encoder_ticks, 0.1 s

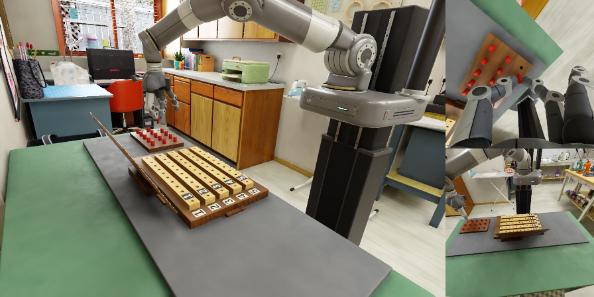R joints 10 68 -59 74 31 80 45, 557 -453 102, -5 -5 -100, -73 -68 7, 5, tips 0 -15 175, 30 107 171, 0 13 178, -30 110 168. Torso joints 844. Camera 817 528 362, -47 -80 -37, -87 49 6
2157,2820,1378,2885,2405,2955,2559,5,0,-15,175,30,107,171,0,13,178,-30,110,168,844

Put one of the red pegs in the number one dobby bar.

2091,2781,1365,2944,2390,2955,2578,0,0,13,159,30,108,170,0,-31,149,-30,102,173,844
